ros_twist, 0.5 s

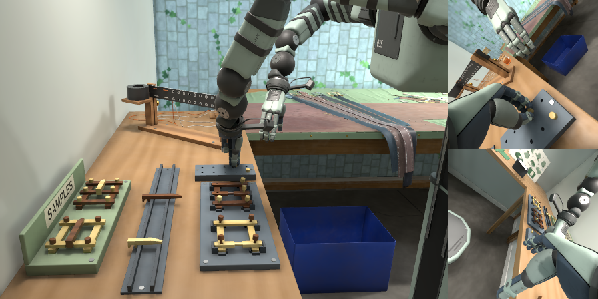R 328 -208 68, -1 0 -100, 36 93 -1, 81, tips 13 -10 103, 18 89 104, 3 90 105, -11 90 102. L 441 -82 28, -1 -1 -100, -6 100 -1, 0, tips 11 -32 104, 21 -47 106, 5 -44 104, -8 -34 52. Base. Camera 440 859 399, 3 -94 -34, -100 -3 1

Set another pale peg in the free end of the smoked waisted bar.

right_twist: {linear: {x: 0.000, y: 0.000, z: 0.000}, angular: {x: 0.00, y: 0.00, z: 0.00}}
right_gripper: {position: 0.081}
right_thumb: {thumb_x: 0.000, thumb_y: 0.000, thumb_z: 0.000}
right_index: {index_x: 0.000, index_y: 0.000, index_z: 0.000}
right_middle: {middle_x: 0.000, middle_y: 0.000, middle_z: 0.000}
right_ring: {ring_x: 0.000, ring_y: 0.000, ring_z: 0.000}
left_twist: {linear: {x: 0.001, y: 0.003, z: 0.053}, angular: {x: 0.00, y: 0.00, z: 0.00}}
left_gripper: {position: 0.000}
left_thumb: {thumb_x: 0.002, thumb_y: 0.004, thumb_z: 0.002}
left_index: {index_x: -0.001, index_y: 0.002, index_z: 0.000}
left_middle: {middle_x: 0.000, middle_y: 0.000, middle_z: 0.000}
left_ring: {ring_x: 0.000, ring_y: -0.002, ring_z: -0.004}
cmd_vel: {linear: {x: 0.000, y: 0.000}, angular: {z: 0.000}}
